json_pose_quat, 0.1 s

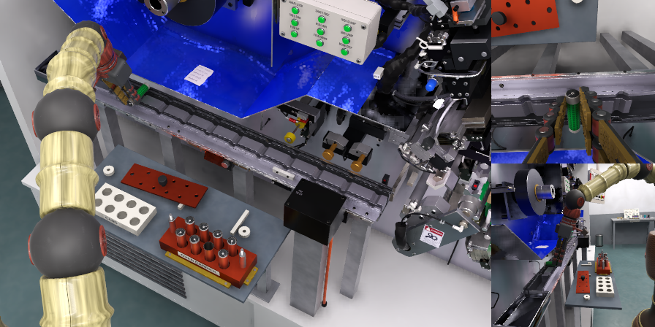R 574 670 192, 32 9 -94, -29 96 -1, 19. Base. Camera -29 -457 1428, 42 47 -78, 73 -68 -2
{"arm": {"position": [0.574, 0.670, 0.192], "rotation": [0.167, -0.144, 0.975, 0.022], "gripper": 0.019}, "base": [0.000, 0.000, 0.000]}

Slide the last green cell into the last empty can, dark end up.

{"arm": {"position": [0.549, 0.655, 0.213], "rotation": [0.160, -0.155, 0.975, 0.012], "gripper": 0.000}}
